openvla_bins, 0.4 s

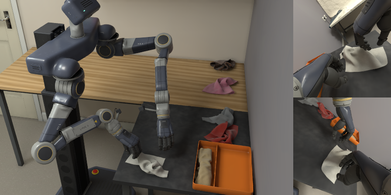R -69 263 1586, 4 85 53, 96 12 -25, 21, tips 15 29 125, 21 65 125, 4 64 125, -13 65 122, -28 67 110. L 72 236 1613, 2 86 51, -8 -51 86, 21, tips 15 -29 124, 21 -64 125, 4 -65 126, -12 -66 122, -28 -67 110. Base. Camera 1129, -1 -84 -54

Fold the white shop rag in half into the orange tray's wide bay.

126 135 133 128 128 128 54 128 128 128 128 128 128 128 128 128 128 128 128 128 128 128 122 152 114 129 135 133 54 128 128 128 128 128 128 128 128 128 128 128 128 128 128 128 128 128 128
